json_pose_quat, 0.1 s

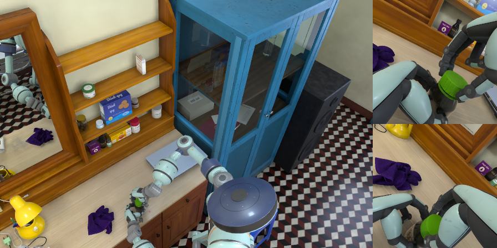R 506 -252 103, 0 0 -100, 92 -40 0, 36, tips 14 20 124, 24 70 125, 5 73 125, -10 43 56. L 509 -250 45, -37 -80 -48, -90 43 0, 50, tips 15 -12 124, 24 -77 126, 7 -77 125, -11 -43 55. Camera 249 665 1744, 1 -69 -72, -100 -7 5
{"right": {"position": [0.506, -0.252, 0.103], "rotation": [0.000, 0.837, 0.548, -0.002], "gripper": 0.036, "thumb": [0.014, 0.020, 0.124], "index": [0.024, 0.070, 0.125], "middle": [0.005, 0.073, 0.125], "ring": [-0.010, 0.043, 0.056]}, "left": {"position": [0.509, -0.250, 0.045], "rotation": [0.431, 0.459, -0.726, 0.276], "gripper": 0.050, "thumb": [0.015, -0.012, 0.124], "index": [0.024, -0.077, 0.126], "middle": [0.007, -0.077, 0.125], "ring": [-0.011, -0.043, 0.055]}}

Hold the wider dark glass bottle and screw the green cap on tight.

{"right": {"position": [0.507, -0.253, 0.100], "rotation": [0.004, 0.869, 0.496, -0.001], "gripper": 0.022, "thumb": [0.018, 0.064, 0.107], "index": [0.021, 0.050, 0.119], "middle": [0.005, 0.052, 0.117], "ring": [-0.010, 0.042, 0.056]}, "left": {"position": [0.509, -0.248, 0.045], "rotation": [0.432, 0.459, -0.725, 0.276], "gripper": 0.035, "thumb": [0.018, -0.056, 0.112], "index": [0.021, -0.052, 0.120], "middle": [0.007, -0.056, 0.118]}}
